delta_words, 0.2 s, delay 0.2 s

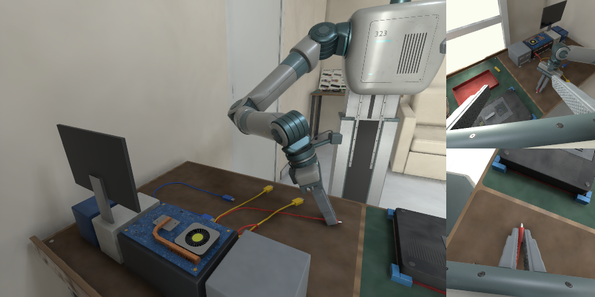R 258 382 469, 42 90 -15, -33 0 -94, 11. L 480 -6 425, -72 64 -27, -44 -12 89, 128. Base. Camera 400, -2 36 93, 100 5 0

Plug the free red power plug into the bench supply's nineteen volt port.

R left 7 up 17 near 5 cw 6 close 11 L right 0 tipaway 0 B500500500
